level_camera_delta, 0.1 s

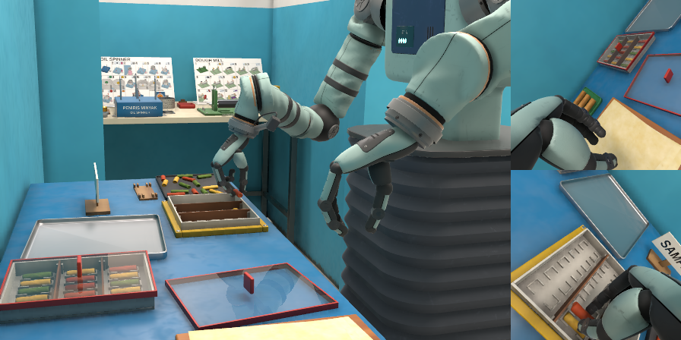R -33 305 1180, 28 96 8, -92 29 -25, 2, tips 12 28 104, 13 48 105, 6 36 61. L 118 203 645, 0 100 0, 100 0 9, 22, tips 13 -22 105, 17 -56 105, 3 -57 105. Base. Camera 1166, 0 22 98, 100 -2 0

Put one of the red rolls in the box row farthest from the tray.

R512514460501503497499t500502499i500498499m500500500 L500500500500500500501t500500500i500500500m500500500 B500500500
